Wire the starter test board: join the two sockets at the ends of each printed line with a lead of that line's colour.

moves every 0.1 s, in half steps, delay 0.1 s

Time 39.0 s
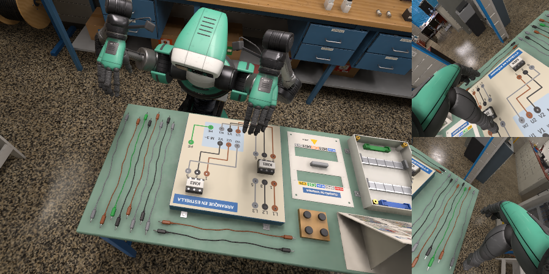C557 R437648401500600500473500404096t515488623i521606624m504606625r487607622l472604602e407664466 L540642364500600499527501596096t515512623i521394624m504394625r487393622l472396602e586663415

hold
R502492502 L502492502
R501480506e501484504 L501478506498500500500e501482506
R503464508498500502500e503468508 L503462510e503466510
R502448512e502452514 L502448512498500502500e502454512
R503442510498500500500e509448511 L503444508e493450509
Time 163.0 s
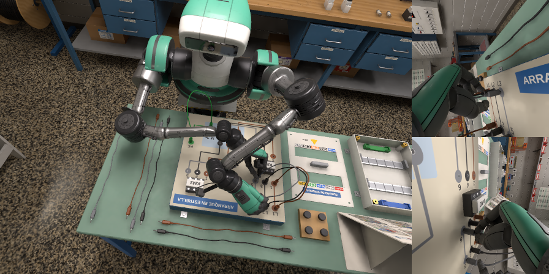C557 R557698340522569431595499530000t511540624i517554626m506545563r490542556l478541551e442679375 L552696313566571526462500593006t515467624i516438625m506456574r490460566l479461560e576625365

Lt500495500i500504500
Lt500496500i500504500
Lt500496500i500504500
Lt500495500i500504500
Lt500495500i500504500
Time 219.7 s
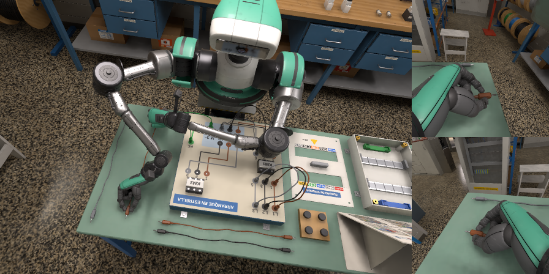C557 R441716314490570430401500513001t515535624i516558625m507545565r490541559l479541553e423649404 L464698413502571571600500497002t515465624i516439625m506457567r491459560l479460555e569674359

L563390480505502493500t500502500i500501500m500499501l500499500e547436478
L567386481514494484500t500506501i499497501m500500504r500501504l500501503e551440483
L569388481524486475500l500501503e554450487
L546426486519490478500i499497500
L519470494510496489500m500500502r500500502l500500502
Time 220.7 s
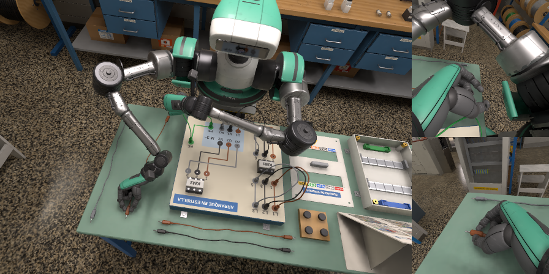C557 R441716314490570430401500513001t516535624i516558625m507545565r490541559l479541553e423649404 L480670408507560580598482505011t515471625i515435625m507456574r490460566l478461559e582659354

L504452472509468475500
L507436461503464476500
L509422451501462478500
L507416446501460478500
Re500498500 L503412446505456478500e521418521
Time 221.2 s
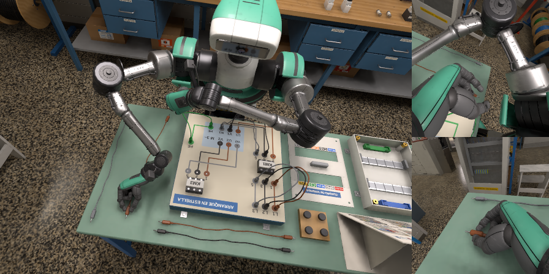C557 R441716314490570430401500513001t516535624i516558625m507545565r490541559l479541553e423649404 L481654398492556583586462533011t515472625i515435625m507456574r490460566l478461559e587643356

L501414450509452479500
L497426459519448478500
L492442471529446478500
L489462480540444475500
L485476488546442474500
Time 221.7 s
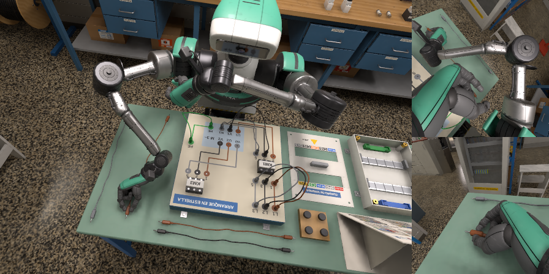C557 R441716314490570430401500513001t516535624i516558625m507545565r490541559l479541553e423649404 L478636389464543583555438556011t515472625i515435625m507456574r490460566l478461559e591628362

L483484490550440474500
L485488490552438473500e506468519
L488490486554436471500e505466521
L488492484556436471500e503468521
L490494483556436471500
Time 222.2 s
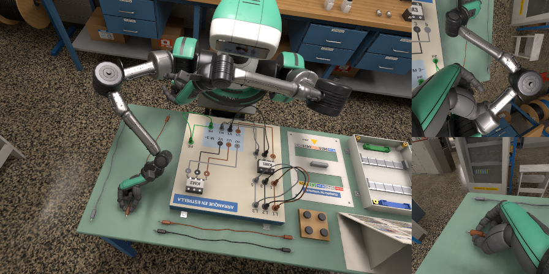C557 R441716314490570430401500513001t516535624i516558625m507545565r490541559l479541553e423649404 L473632385429520568508407536011t515472625i515435625m507456574r490460566l478461559e592620366

L492496483556434471500
L496498485557434469500
L500502486557434469500
L502504488559432467500
L503508492561432468500e496468528
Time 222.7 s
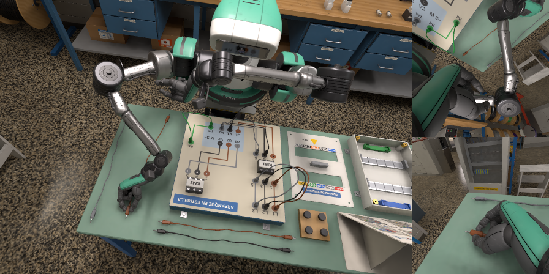C557 R441716314490570430401500513001t516535624i516558625m507545565r490541559l479541553e423649404 L471632380406519527476405481011t515472625i515435625m507456574r490460566l478461559e592613372

L502514498563432466500e492468529
L504520503563434466500e490472527
L505524507563434464500
L505530511563434464500
L504538517566434462500e485492510
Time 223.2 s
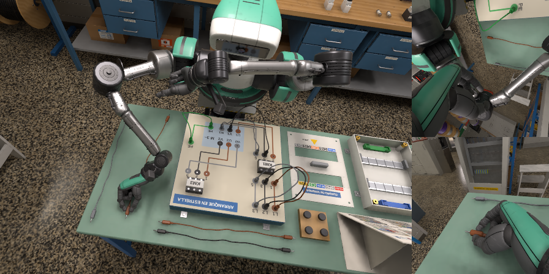C557 R441716314490570430401500513001t516535624i516558625m507545565r490541559l479541553e423649404 L472639379411545488481441422011t515472625i515435625m507456574r490460566l478461559e590606379

L505546523566436460500e483498504
L504552527564438460500e482506496
L504556531564438458500e483506494
L501562536564440458500
L501564538562442458500
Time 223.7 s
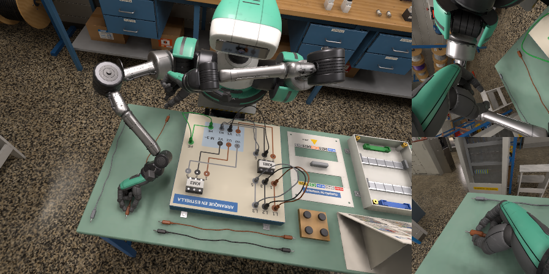C557 R441716314490570430401500513001t516535624i516558625m507545565r490541559l479541553e423649404 L474654385445582484520494402011t515472625i515435625m507456574r490460566l478461559e585606378

L499570540560444458500
L497570540558446455500e471516488
L495572540558448455500
L493572537556450457500
L493572535552452457500e468532480
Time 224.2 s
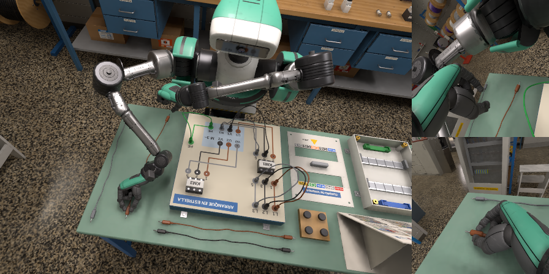C557 R441716314490570430401500513001t516535624i516558625m507545565r490541559l479541553e423649404 L475673396483598514566522428011t515472625i515435625m507456574r490460566l478461559e577610377

L491572537550456456500e473552462
L490572533548458458500e478564455
L488570529546460460500e477566459
L488570527543462461500e479568463
L487566524539466463500e478570467
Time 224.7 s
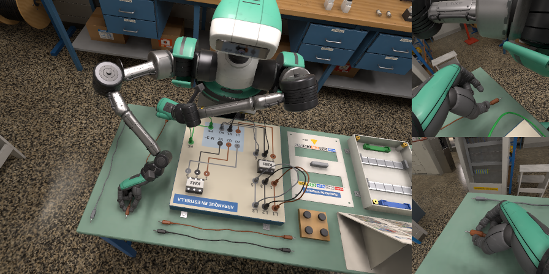C557 R441716314490570430401500513001t516535624i516558625m507545565r490541559l479541553e423649404 L473691406506585552593513466011t515472625i515435625m507456574r490460566l478461559e570625367

L487562520533472468500e484568472
L490560517526478475500e483566476
L492556511516488486500e490560481
L495550509509496493500e492556485
L497544508504500499500e493546489
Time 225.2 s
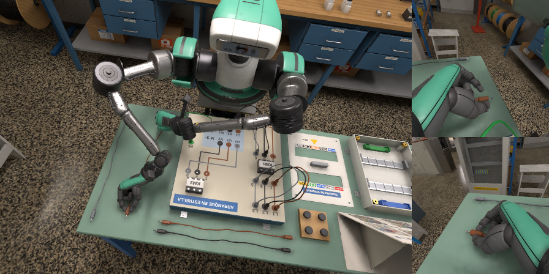C557 R442716314490570430401500513001t516535624i516558625m507545565r490541559l479541553e423649404 L471706411512571569599500483011t515472625i515435625m507456574r490460566l478461559e566642361

L497528504502500500500e499528494
Le501516496
L500504500
hold
hold
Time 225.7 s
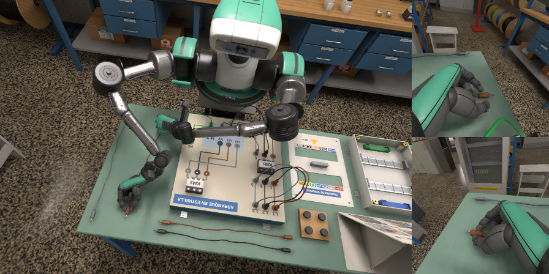C557 R441716314490570430401500513001t516535624i516558625m507545565r490541559l479541553e423649404 L471710411512570570599500483011t515472625i515435625m507456574r490460566l478461559e565646360

L491508509
L481516518e484524502
L481522518e486532500
L488522511e492530499
L496520503e498524498
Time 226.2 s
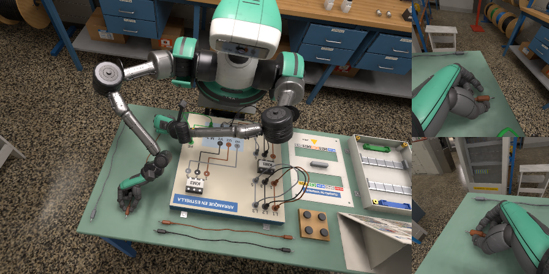C557 R441716314490570430401500513001t516535624i516558625m507545565r490541559l479541553e423649404 L468714414512570570599500483011t515472625i515435625m507456574r490460566l478461559e562651361

L500516502e500520498
L500510500e502512498
hold
hold
hold
Lt499496499i500502500
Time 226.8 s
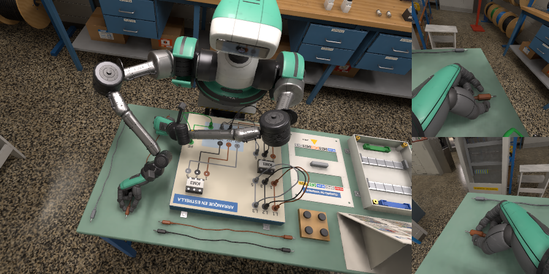C557 R441716314490570430401500513001t516535624i516558625m507545565r490541559l479541553e423649404 L467716414512570570599500483012t516472625i515435625m507456574r490460566l478461559e562654360

Lt499494499i500504500
Lt499494500
Li500505500
Lt499497500i500504500
Lt499495500i500504500
Lt499495500i500505500
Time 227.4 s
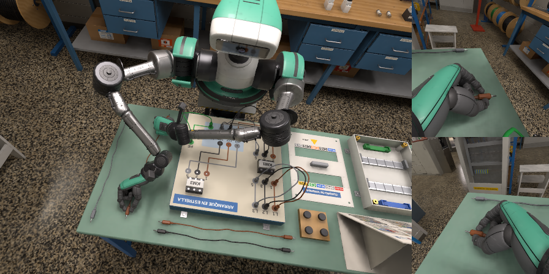C557 R442716314490570430401500513001t516535624i516558625m507545565r490541559l479541553e423649404 L468716414512570570599500483003t516467625i516441626m507456574r490460566l478461559e562654360

Lt499497499i500503499
Lt500492497i501508497m500500499r500499498l501500499
Lt500487495i502512495m500500497r500500497l501500497
Lt500489496i501509497
Lt500494498i501505498m500500497r500500497l501500497
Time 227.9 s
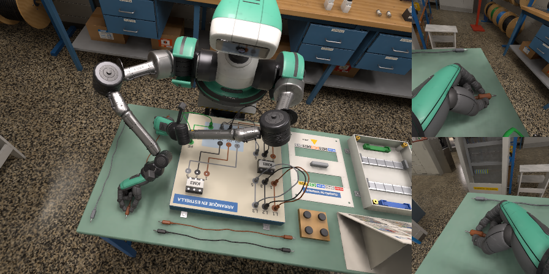C557 R441716314490570430401500513001t516535624i516558625m507545565r490541559l479541553e423649404 L467716414512571570599500483000t516465624i516443625m507456572r490460564l479461558e562654360

Lm500500497r500500497l500500498
Lm500500497l500500498
Lm500500497r500500497l500500498
L500496500
L502478502m500500497r499499498l500499499e508494497
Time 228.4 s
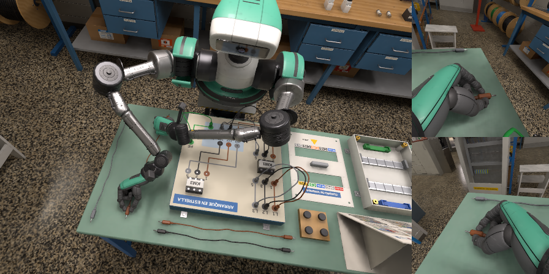C557 R441716314490570430401500513001t516535624i516558625m507545565r490541559l479541553e423649404 L467716414512570570599500483001t516465624i516442625m507456568r491460560l479461554e562654360

L502452500e513488496
L502422500e523482493
R502494500 L504400499e527476494
R502476502 L506384497498500500500t500493498r500498499l500499499e524454499
R505452505500500498500 L508372497498502502500t501492498i501508498m500499499r500499499e523424509
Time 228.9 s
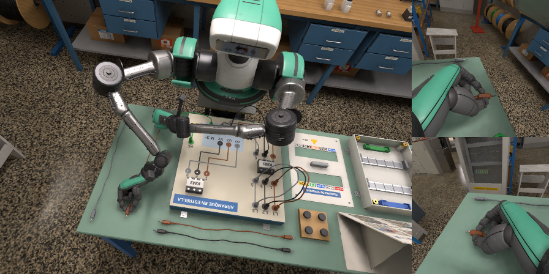C557 R442715314490570430401500513001t516535624i516558625m507545565r490541559l479541553e423648404 L468699413512571570599500484001t515465624i516442625m507456565r490459559l478460553e568648359

R516424514501502492500t500506499i501494499r500501499 L512368500493506507500t501491497i501509497m500499498r500499498l500499498e520416515
R529402524504504484500t500507498i501493498l500501499 L516368498486512514500t502489497i502511497r500499498e528424518
R544388536507508475500t500509498i501492498m500500499r500501498 L532372486481514518500t502488496i502512496e537414525
R556390550511512465500t501511497i502490496m500500498l500501499 L550384474479516519500t501487495i502513495e557410530
R565392557513514459500t501512497i502488496l500500499 L572402459477518521500e578434520
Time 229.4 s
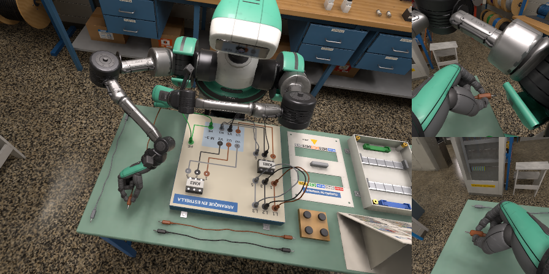C557 R448694320497574432402512518001t515535624i516558625m507545564r490542557l478542552e421640411 L473667411509579560597508476001t516464624i516442625m507455563r490457556l478458551e577626365

R572398562518516456500t501513496i502487495 L590424447475520523500t501487496m500500499
R578410567522518455500 L601452437474520525500
R584416570524518453500 L606470429472520527500
R587424574529520451500 L611486428470522526500
R588430578533522450500 L614494432468524528500
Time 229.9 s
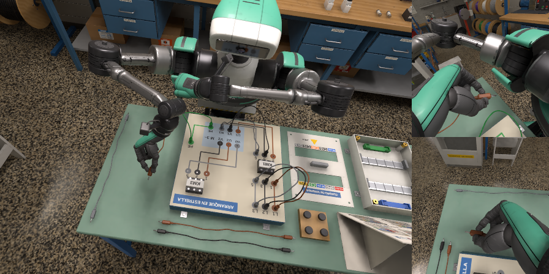C557 R468671336517581444418543537000t515536624i516558625m507545563r490542556l478542551e423633413 L496652395498592539588521457001t515465624i516443625m507455563r490457556l478458551e603624365

R590438581537522452500e521470491 L617500437468524528500
R592444581540520455500 L621502441468524528500
R594450581544520457500 L624504446468524528500
R594454581546520460500 L625502452468524528500
R596458581549520464500 L628504461468524528500
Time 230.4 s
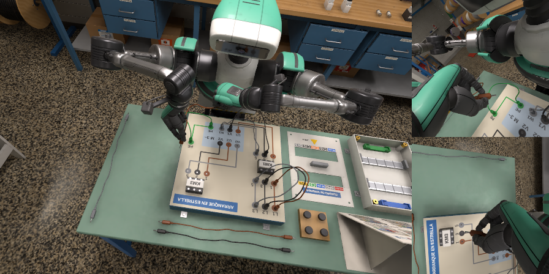C557 R492657357541584465448553566000t515536624i516558625m507545563r490542556l478542551e428627410 L526652379478597514570526434001t515465624i516443625m507455563r490457556l478458551e632636370

R598462584551518466500e523486481 L631504469468524528500
R601472586552516471500e521488481 L634504478468522526500
R601484586552514473500e519496478 L635504484470522526500
R600506584552510477500e518506472 L635508490473522525500
R592536579549508480500 L634516492473520525500
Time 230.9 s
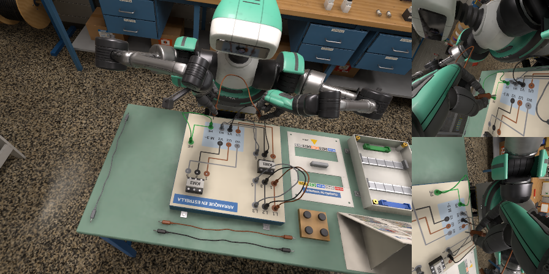C557 R518650379559580492471530591000t515536624i516558625m507545563r490542556l478542551e433625404 L559652371455589494550520416001t515465624i516443625m507455563r490457556l478458551e655650390

R571576558547506484500 L631526489475518523500t502486495
R548610535542504487500 L624542490477518521500
R536630519531504492500e499558464 L600572489478516517500
R536630515519502494500e511548463 L570600489480514515500
R540614515508500497500 L528618488486510512500
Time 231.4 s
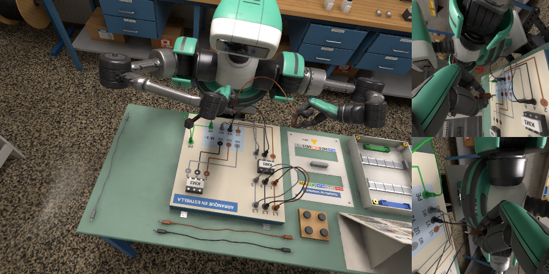C557 R533674391568572515477501597000t515536624i516558625m507545563r490542556l478542551e435637394 L587662368437576484533508406000t516464624i516442625m507455563r490457556l478458551e665659415

R540594515 L496620487491506507500
R535572511 L476606487496504501500
R529554508 L469584488
R524540505 L469562492
R518530504t501509497i501491497r500501499 L474548495
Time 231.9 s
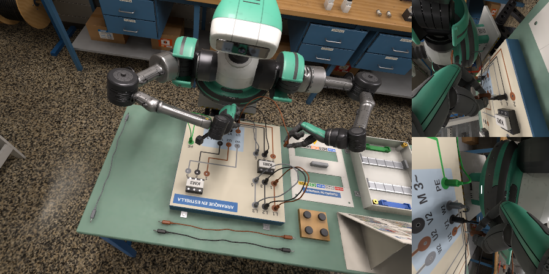C557 R542694394568571517476499597000t515536624i516558625m507545563r490542556l478542551e441643387 L585688365432572483528504404000t516464624i516442625m507455563r490457556l478458551e665660416

R510516503t501505498i501494498 L480534495
Rm500500501r500500501 L484524496t502489496i502511496
Rl501500501 L490514499t501494498i501506498
Rm500500502 Lt501495499i501505499m500500501
Lm500500502r500500501l501500501
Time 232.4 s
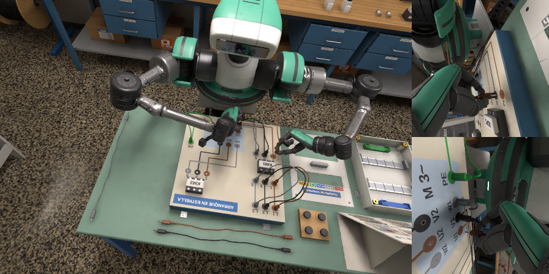C557 R544697394568571517477499597001t515535624i516558625m507545564r490543557l478541552e442644386 L580695364433572483528504404001t516465624i516442625m507455563r490457556l478458551e665660414

hold
R500502500 L500500500
R502508502502502500500 L500508500502500502500
R502514502506502501500 L500518500
R502516502 L500518500502500502500
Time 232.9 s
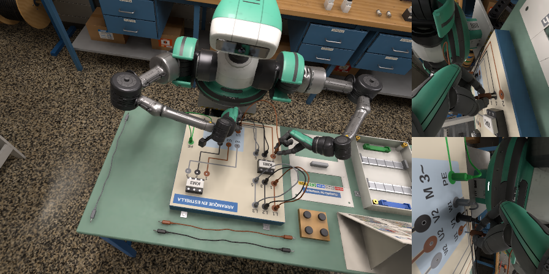C557 R544697394568571517477499597001t515535624i516558625m507545565r490543557l479541552e442644386 L580696364432572483528505404002t516465624i516442626m507455564r490457557l479458552e665660414

R500512502t501507498 L500512500
R500510502t501509498i501492498m500500499 L500508500
R500508500t501510497i502491497r499500499 L500506500
R502506500t501511497i502489497m500500498l500500499 L500504500
Rt501512496i502488496
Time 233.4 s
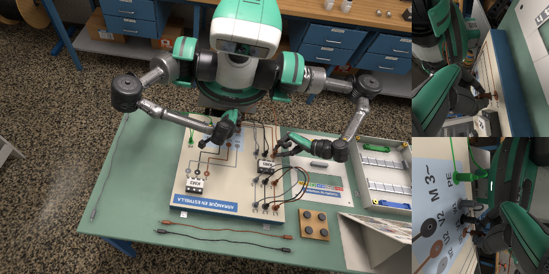C557 R544700395568571518477496597001t515535624i516558625m507545564r490543557l479541552e442646385 L580699364432571484528506404002t516465624i516442626m507455564r490457557l479458552e665661414

Rt501514496i502487495
R500502500i502486495
Rr500501499
hold
hold
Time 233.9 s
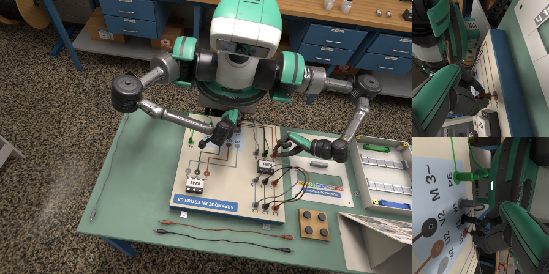C557 R544700395568571518477496597000t514536624i516558625m507545563r490543556l478541551e442646385 L580700364432571484528506404002t516465624i516442626m507455564r490457557l479458552e665661414

R500504500e502492500 L500502500
R498508498e504498499 L502506498
R498510498 L502510498
R500512498 L500512498t502493498i501507498
R502512498 L498512498t502492497i501509497m500500499
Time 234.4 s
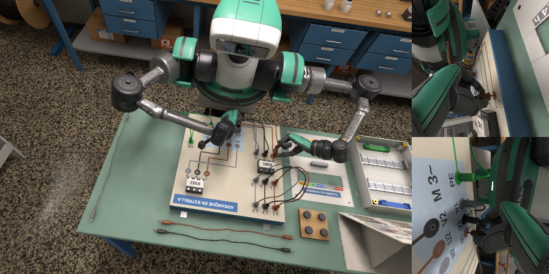C557 R544701395568571518477496597000t513536624i516558625m507545563r490543556l478541551e442646385 L581701364432571484528505404001t515465624i516442626m507455564r490457557l479458552e665661414

Lt502490497i501510496r500500499l500500499
Lt503489497i502512496
Lt503488496i502513495
Lt503487496m500500499
R500504500
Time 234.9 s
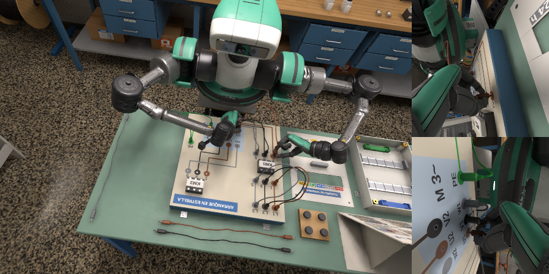C557 R544702395568571518478496597000t513536624i516558625m507545563r490543556l478541551e442646385 L581702364432571484528505404001t516464624i516442625m507455564r490458556l478458551e665661413

hold
hold
hold
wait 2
L500506498
L500510498
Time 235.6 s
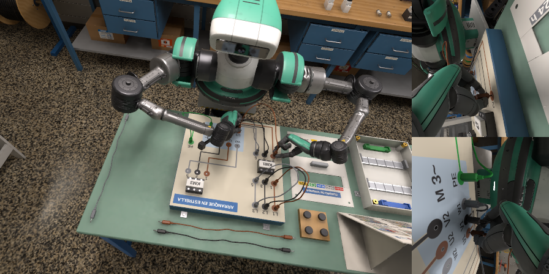C557 R544702395568571518478497597000t513536624i516558625m507545563r490543556l478541551e442646385 L581702364432571484528505404000t516464624i516442625m507455563r490458556l478458551e665661413

L500510498
hold
hold
Rt504514496 Lt504488496
R500500498t503511496i502488495m500500501r500499501l500500501 L498502500t502494498i501506498
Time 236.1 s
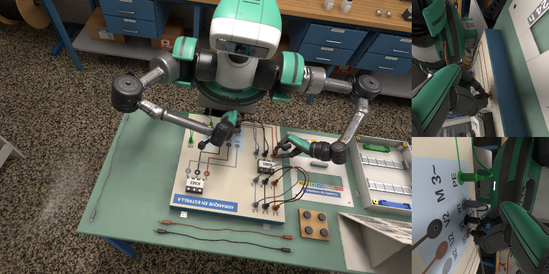C557 R544702395568571518478497597000t513536624i516558625m507545563r490543556l478541551e442646385 L581702363432571484528505404000t515464624i516442625m507455563r490458556l478458551e665661413

R500498500t503504499i501495498m500501504r500498504l501499503 L498498500t500501500i500499500
R500498500t502496500i500504500m500499510r500498507l501498507 L500496500
R500494500t501493500i499506500r500498508l500499504 L500494500t500502500i500499500
R502484500498498500500t501493500i499506500l500499502 L498482502496502499500t500502500i500498500
R504474501496496499500i499504500m499500502l500500502 L496470501494506499500t500503500i499497500
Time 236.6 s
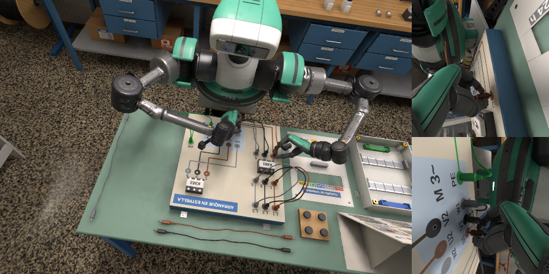C557 R544701395568571518477497597008t514531624i515563625m507544573r490540564l478540556e442646385 L581701363432571484528505404004t515467624i516440625m507455563r490458556l478458551e665661414

R506472501494494499500t501499500m499500502r500500502 L498468500492508499500t500503500
R506478501496494497500i500500501r500500501 L498472498492508499500
R502486500i500499500l501500501 L498484500i500499500m500501504r500501502l500501501
R500494500498498500500 Lt500501500i500499500r500502506l500502505
Rl501500501 Lm499501508l500501504
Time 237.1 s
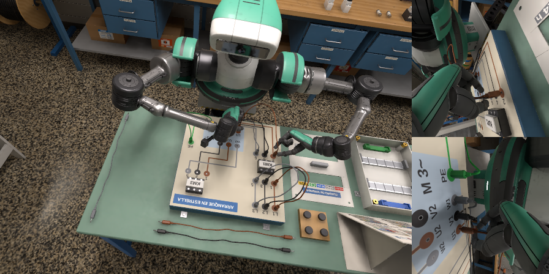C557 R545696395568571519473500596009t515529624i515564626m506544575r490540566l479539559e443643385 L580695363431571484523500403008t515469624i515437625m507456566r490459559l478460553e664661413

R500500500500500500500 Lm499500505l500501503
R500500500t500501500i500497500 Lt500498500i500503500m499500507r500500505l501501505
R500500502t500504500i501495500 L500500498t500496500i500505500l501501504
R499500506 L499500496i500505500m500500503
Rt500503500i501495500 Lt501496500i501506500
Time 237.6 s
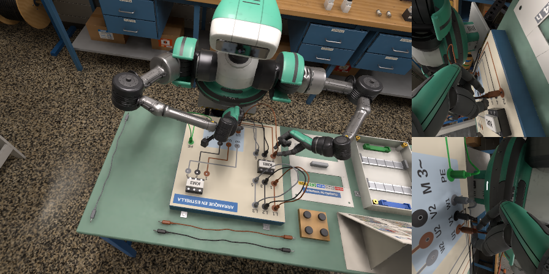C557 R545696395568571519473500596004t515532624i516560625m506544575r490540566l479540559e443644385 L580695363431571484523500403003t515467624i516440626m506456574r490460566l479461559e664661412

Rt500503500i500495500 Lt501496500i501506500
Rt500503500i500495500 Lt500497500i501506500
Rt499503500i500495500 Lt500497500i501506499
Rt500503501i501495500 Lt500496500i500501499
R500502500t499504500i500497500 Lt500497499i500505498
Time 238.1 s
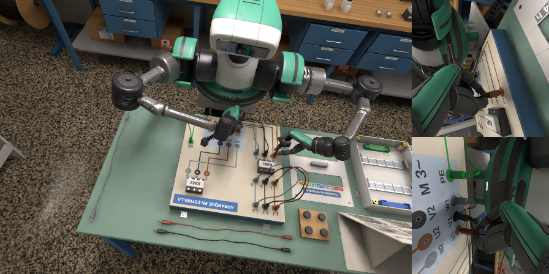C557 R545696395568571519473500596000t515536624i516554626m506544575r490540566l479540559e443643385 L580695363431571484523500403000t515463625i516446626m506456574r490460566l479461559e664661412

R500504498t500505499i501493498m500500499 L500504500t501489496i502513495m500500498r500500498l500500498
R501508496t502514495i503484494m500500497r500500498l500500498 L500508500t502483493i504521492m500500497r500500497
R501510496t503521492i504476490r500500497 L500510498t502480492i504523490m500500497l501500497
R503512496t503523491i504476489m501500497l500500497 L500514498m500500497r500500497
R503512494t504522491m501500497r500500497 Lm500500497r500500497l501499497
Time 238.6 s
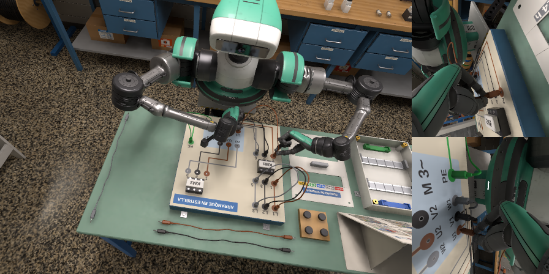C557 R545697395568570519473500596000t512537624i518550625m506544572r490540564l479540557e443644385 L580696363431571483523500403000t515463624i517448625m506456571r490460563l479461557e664661412

Rt504517494i502483493m500500497r500500497l501501498 Lm500500497r500500497
Rt504511497i502490496m500500497l501501498 Lm500500497r500500497l500500498
Rt504509498i501492497m500500497r500501498l500501498 Lm500500497r500500497l500500498
Rt504511498i501491497m500500499
Rt504512497m500500501r500501500l500499501 Lm500500497r500499498l500499498
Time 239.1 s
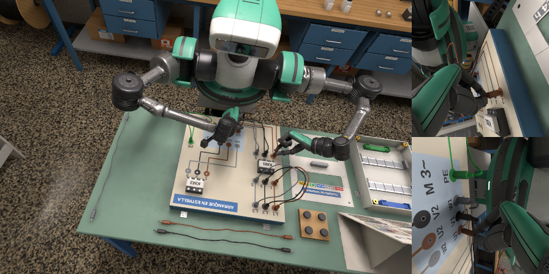C557 R545697395568570519473500596000t512535625i517549625m506544567r490541560l478541554e443644385 L580696363431571483523500403000t515463624i517448626m506456566r491460558l479460553e664661412

R504510499 L500512498
R502516498 L502518498
R502524498 L502522498m500499498r499499499l500499499
R502530498 L501526496
R503532496 L501524496
R504528497 L501522494t505480492r500499499
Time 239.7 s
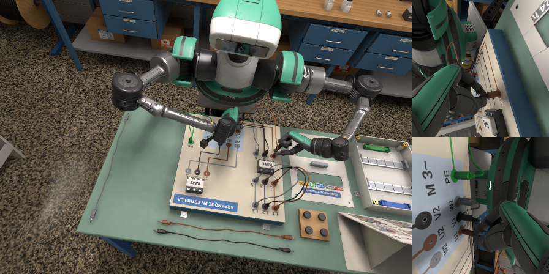C557 R544699395569570519473500596000t512536625i518549625m506544569r490541561l479540555e443645385 L580698364431570483523500403000t511462623i517447626m506455563r490458557l478459551e664661412

R507524495
hold
hold
R506506501t504512497m500500501r500500501 L500504498
R501488504t504509498i500495498m500500502l500500501e501484504 L502490502t506485495i503517493m500500502r500500501l500500501
